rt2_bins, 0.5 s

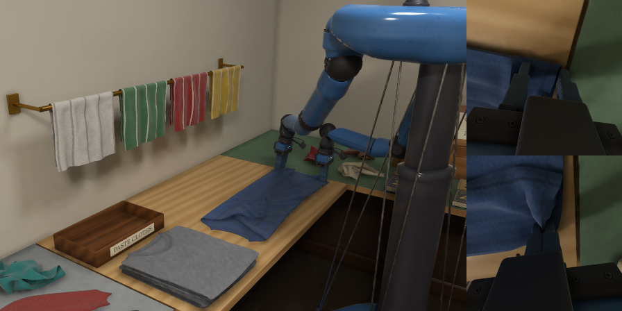R 450 -15 16, 0 0 -100, 57 -82 0, 5. L 644 103 23, 6 12 -99, 57 -82 -7, 40. Base. Camera -1092 1085 769, 87 -37 -33, -38 -92 2

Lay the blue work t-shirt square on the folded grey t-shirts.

0 128 128 128 128 128 128 239 128 128 123 128 129 128 146 128 128 128
